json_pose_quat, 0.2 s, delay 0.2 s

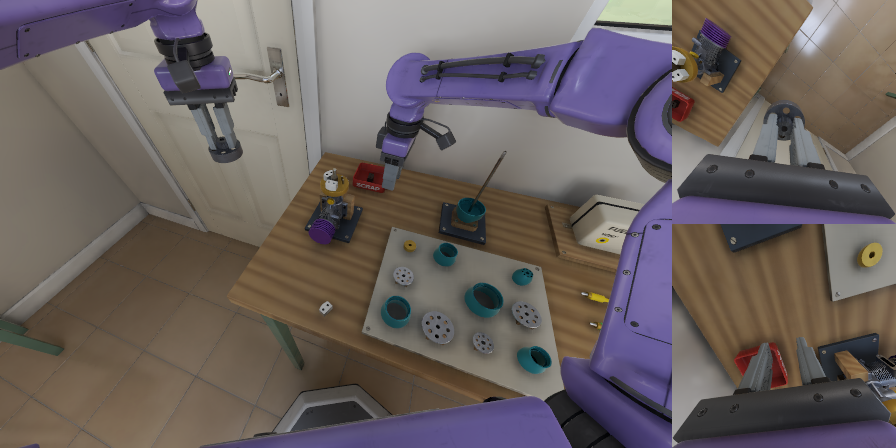R 567 -196 75, 1 0 -100, -84 54 0, 36. L 554 146 210, 0 0 -100, 0 100 0, 21. Base. Head -7 50. Camera 127 -10 454, 64 -8 -77, -12 -99 0
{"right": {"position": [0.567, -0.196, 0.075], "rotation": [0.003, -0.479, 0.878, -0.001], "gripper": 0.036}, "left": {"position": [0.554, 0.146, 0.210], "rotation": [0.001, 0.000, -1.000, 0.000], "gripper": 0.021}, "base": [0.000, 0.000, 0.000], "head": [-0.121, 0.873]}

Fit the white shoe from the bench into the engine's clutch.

{"right": {"position": [0.463, -0.146, 0.081], "rotation": [0.001, -0.429, 0.903, 0.001], "gripper": 0.046}, "left": {"position": [0.553, 0.147, 0.211], "rotation": [0.000, 0.000, -1.000, 0.000], "gripper": 0.000}}
